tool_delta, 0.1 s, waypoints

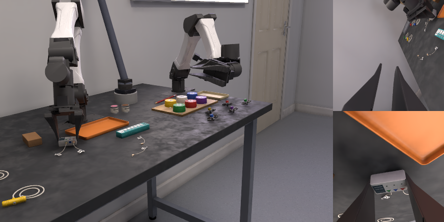R -298 345 923, 6 93 -36, 98 1 20, 49. L 85 183 1115, -70 -4 -71, -16 98 10, 22. Camera 1165, 0 28 96, 100 2 0

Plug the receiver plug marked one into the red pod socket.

R501499503500500500495 L500500500500501500500
